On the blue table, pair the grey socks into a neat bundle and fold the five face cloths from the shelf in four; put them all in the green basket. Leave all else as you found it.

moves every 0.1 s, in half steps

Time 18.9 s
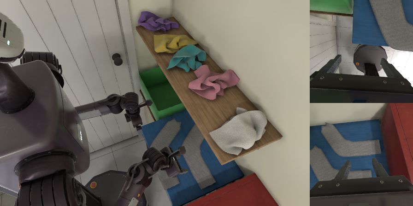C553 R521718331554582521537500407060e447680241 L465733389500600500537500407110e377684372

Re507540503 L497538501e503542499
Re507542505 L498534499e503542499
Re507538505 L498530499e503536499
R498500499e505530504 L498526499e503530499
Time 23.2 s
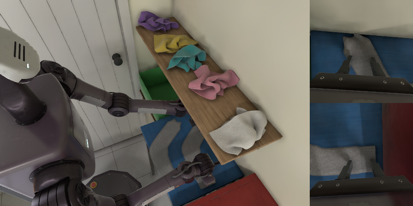C553 R548748325516598507537500407050e457698282 L553748393522597509536500407050e451679386

L498502499
R498502499 L498504499
L497504501
R497500501 L497504501
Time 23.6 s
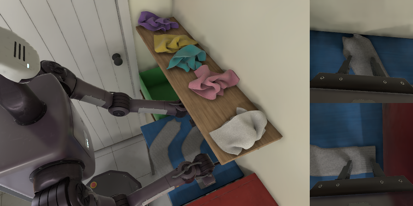C553 R548749325516598507537500407050e457698282 L553750393522597509536500407050e451678385

R497500501 L497506501
R500502500 L497506501
R500502500 L497504501
R497502501 L500504500
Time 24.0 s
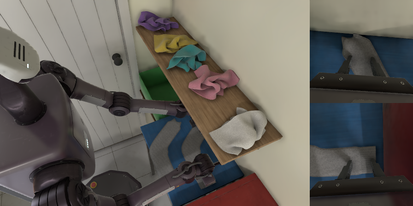C553 R548750325516598507537500407050e457698282 L553751393522597509536500407050e452677385

R497504501 L497506501
R500504500
hold
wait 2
R497500501
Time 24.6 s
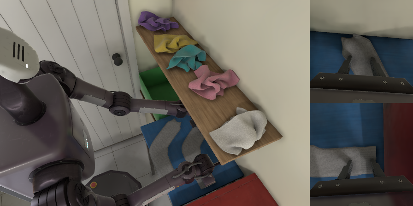C553 R548750325516598507537500407050e457698283 L554751393523597509536500407050e453676385

R499502502
R500504500
R500504500
R500506500
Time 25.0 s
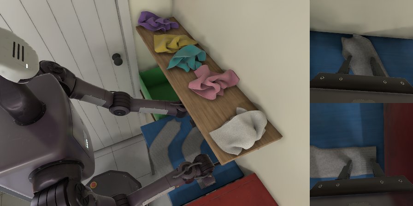C553 R548751325516598507537500407050e457698283 L554751393523597509536500407050e453676385

hold
hold
L496506500
hold
hold
L496508500
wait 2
R498506499500500500490 L495506502500500500490
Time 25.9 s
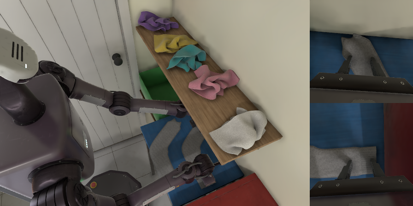C553 R548751326516598507537500407050e458698283 L554751393523597509536500407050e453676385

R498506499500500500490 L495506502500500500490
R498506499500500500490 L496508500500498500490
L496508500500498500490
R496504499499500502490 L495506502499500502490
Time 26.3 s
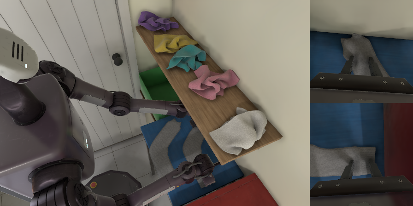C553 R549751326517598507537500407040e458698283 L554751393523597509537500407040e453676385

R496506499499500502490 L495506502499500502490
R498506499500500500490 L495508502500500500490
R497506501500500500490
R497506501500500500490 L493508501502500501490
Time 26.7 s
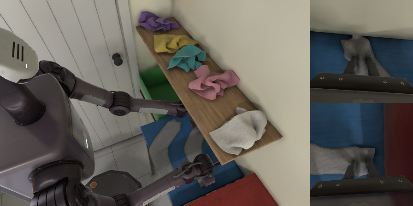C553 R548751326516598507537500407030e458698283 L554751393523597509537500407030e453676385

L493508501501500503490
R496506499 L493508501499500502490
R496506499499500502490 L493508501500500500490
R496506499499500502490 L492508503500500500494
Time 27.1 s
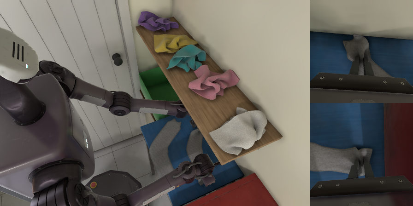C553 R549751326516598507537500407011e458698283 L554751393523597509536500407011e453676385

R496506499500500500494 L494508504499500502494
R496506499500500500494
R497506497
L492510503502498501500
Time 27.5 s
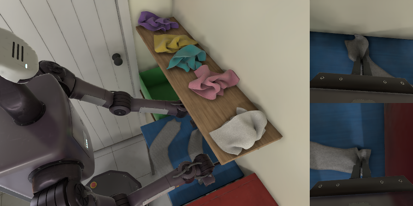C553 R548751326517598507537500407005e457698283 L554751393523597508536499407004e453676385

L492508503502498501490
R497506497499500502490
L494510504
hold
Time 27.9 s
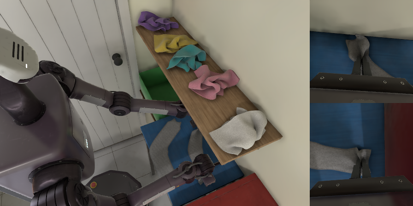C553 R548751326516598507537501407004e458698283 L554751393523597509537500407004e453676385

R497508497
L492508503
hold
hold
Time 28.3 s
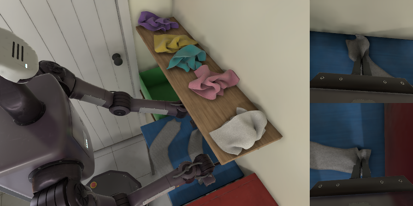C553 R548751326516598507537501407004e458698283 L554751393523597509537500407004e453676385

R497506497 L494510504
hold
hold
R497508497 L492508503
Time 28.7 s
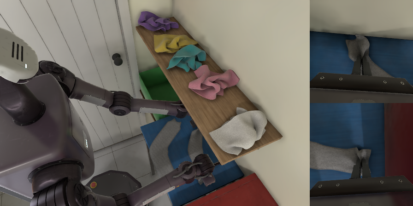C553 R548751326516598507537501407004e458698283 L554751393523597509537500407004e454675385

hold
hold
R497506497
L494510504
hold
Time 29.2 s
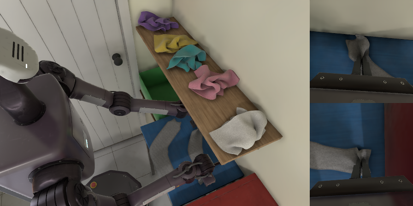C553 R548751326516598507537501407004e458698283 L554751393523597509537500407004e453676385

hold
hold
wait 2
Re509500488
hold
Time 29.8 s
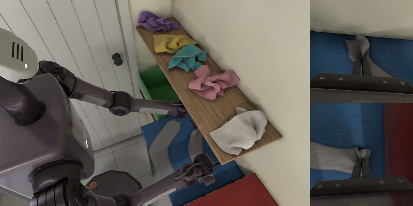C553 R548751326516598507537500407004e458698282 L554751393523597509537500407004e454676385

R497502497 L492506503
R494490498 L492492503
R493470497 L488474502
R487450495 L485450500
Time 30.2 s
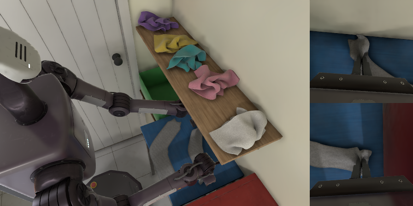C553 R548747326516599507537501407004e458698282 L553747393522597509537500407004e451678385

R480440492 L480440496
R475446492 L474444494
R471458493 L469456496
R460466497 L458464503
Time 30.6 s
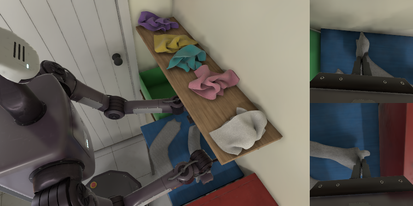C553 R542736324516598507537501407004e454699281 L548736391523597509537500407004e445684385

R447470503e470504501 L446470506
R437474507e464504503 L436474509
R431480507e460504499 L429478510
R431488505e459504490 L430486509
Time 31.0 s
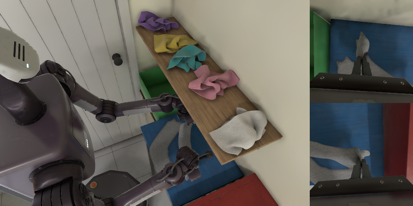C553 R529731326516598507537500407004e445700280 L534731393523597509537500407004e433691386

R435494502e460504482 L433494506
R437498501e461502478 L435498502
R436500498e460500476 L435500500
R435504496e460498471 L436502498
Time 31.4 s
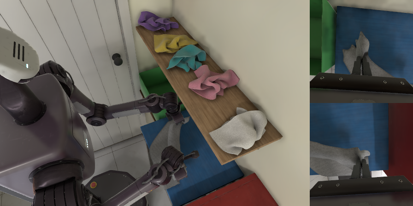C553 R515731326516598507537501407004e435701275 L521731393523597509537500407004e421697385

R438506494e461496467 L436504498
R442508494e467494465 L441506496
R448510494e472494467 L448508496
R461510495e480494475 L460508497
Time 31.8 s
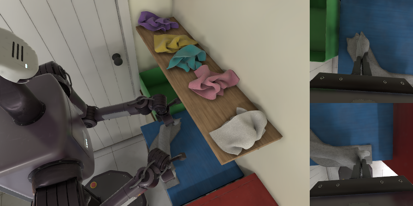C553 R503732325516598507537500407004e427700267 L509732392523597509537500407004e409700385

R474506496e489496485 L473506498
Re497498492
R496502499 L496502500
L497500501
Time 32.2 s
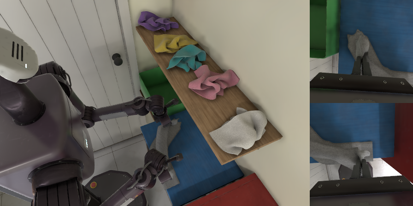C553 R501733324516599507537501407004e425699264 L507733391522597509537500407004e406700385

hold
hold
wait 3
R498500499 L498500499
R497504503 L500504496
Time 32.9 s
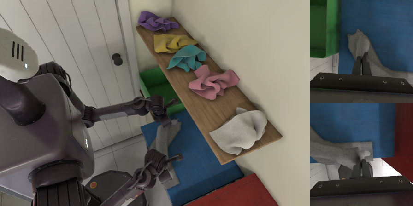C553 R501733324516599507537501407004e425699264 L506733391522597509537500407004e406700385

R495510507 L501510492
R496518511 L503516486
R497524514 L505520483
R499524514 L505522483
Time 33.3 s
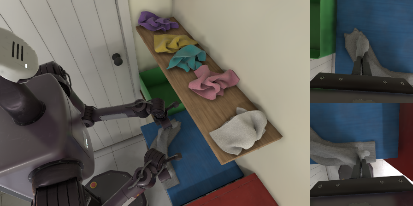C553 R501737327516599506537500407004e428699262 L507737389522597509537500407004e406700386

R499524513 L503524486
R501524509 L503524493
R501524507 L503522497
R506522507 L509522499
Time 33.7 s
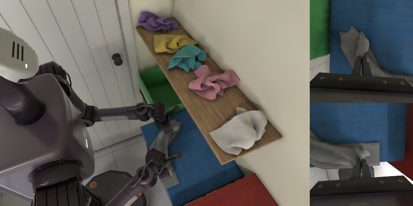C553 R501743329516599507537500407004e430699261 L508742387522597509537500407004e406700386

R509522506 L514522501
R510522506 L516520504
R509518506 L516518504
R506514502 L512514503
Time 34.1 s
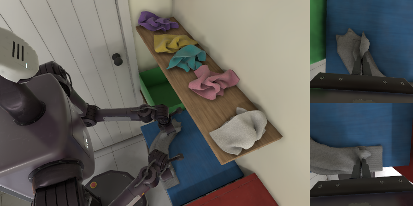C553 R504748330515599506537500407004e433699262 L512747388522597509537500407004e409699386

R504508501 L507508503
hold
L500500500
hold
hold
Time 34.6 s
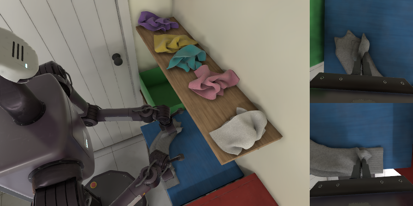C553 R504749331516599507537500407004e434700262 L513749388522597509537500407004e410699386

R498490499 L498488499
R496478499 L496476500
R492466499 L492466499
R489460496 L488460497
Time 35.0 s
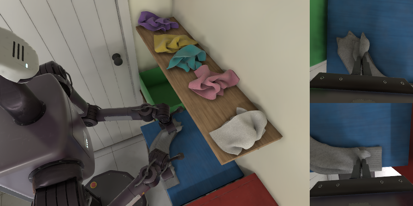C553 R504744330516599507537501407004e432700262 L513744388523597509537500407004e410699386

R485462494 L484460496
R481466493 L483466495
R480472490 L480472492
R477478487e482498497 L475478488
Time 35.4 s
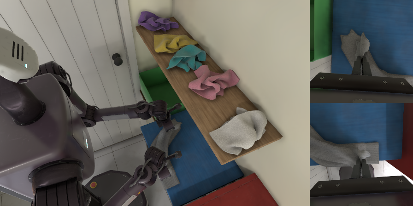C553 R500737329516599507537500407004e429699262 L509737387523597509537500407004e408700386

R471482482e477496489 L465482484
R468482478e474492483 L461482480
R468486477e475490481 L461486478
R474494479e479492483 L467492480
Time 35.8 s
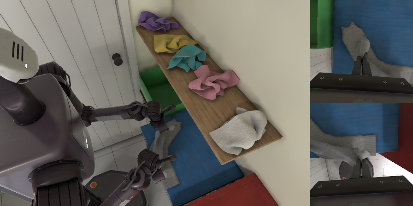C553 R494733324516599507537500407004e423697258 L502733383523597509537500407004e401700386

R484508485e489494485 L478508485
R493522491e497494486 L487522489
R498534495e503496486 L495534491
R501538498e510498487 L500538496
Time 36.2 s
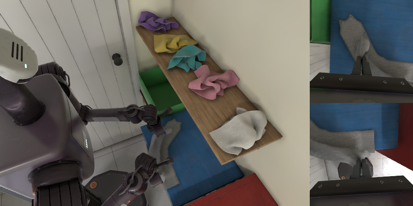C553 R492738322516599507537500407004e422696254 L499737380522597509537500407004e398700388

R507534505e517502496 L510534502
R514530512e521506506 L520530508
R522526515e525508514 L529524514
R526520517e525510519 L530520516
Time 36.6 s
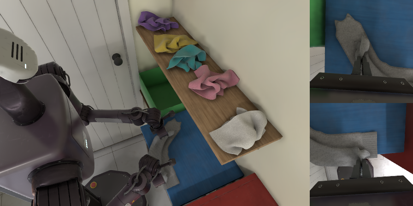C553 R495745324516599506537500407004e426697255 L503745382522597509537500407004e401700387

R525514519e526510521 L530516516
R523512518e525508523 L529512518
R522508520e525508523 L527508519
R521506517e523508522 L523506518
